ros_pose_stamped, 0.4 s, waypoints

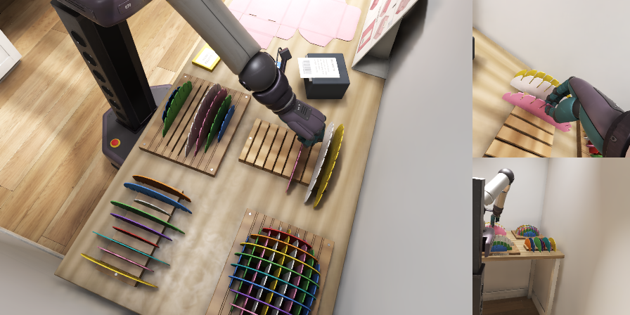R 717 -37 101, 13 4 -99, 97 22 14, 0, tips 15 40 124, 23 52 126, 6 52 125, -10 40 61, -21 40 56. Base. Camera 778 -460 754, -23 38 -90, 82 57 3
pose: {position: {x: 0.7174, y: -0.0372, z: 0.1008}, orientation: {x: 0.623, y: 0.779, z: 0.056, w: 0.041}}
gripper: {position: 0.0000}
thumb: {thumb_x: 0.0149, thumb_y: 0.0402, thumb_z: 0.1240}
index: {index_x: 0.0230, index_y: 0.0524, index_z: 0.1255}
middle: {middle_x: 0.0058, middle_y: 0.0524, middle_z: 0.1254}
ring: {ring_x: -0.0096, ring_y: 0.0398, ring_z: 0.0614}
little: {little_x: -0.0207, little_y: 0.0396, little_z: 0.0555}
base: {forward: 0.0000, left: 0.0000, turn_left: 0.000}

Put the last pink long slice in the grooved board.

pose: {position: {x: 0.6868, y: -0.0446, z: 0.1906}, orientation: {x: 0.623, y: 0.779, z: 0.053, w: 0.038}}
gripper: {position: 0.0004}
thumb: {thumb_x: 0.0162, thumb_y: 0.0549, thumb_z: 0.1189}
index: {index_x: 0.0216, index_y: 0.0457, index_z: 0.1230}
middle: {middle_x: 0.0058, middle_y: 0.0454, middle_z: 0.1223}
ring: {ring_x: -0.0096, ring_y: 0.0398, ring_z: 0.0578}
little: {little_x: -0.0209, little_y: 0.0406, little_z: 0.0529}
base: {forward: -0.0001, left: -0.0001, turn_left: 0.000}
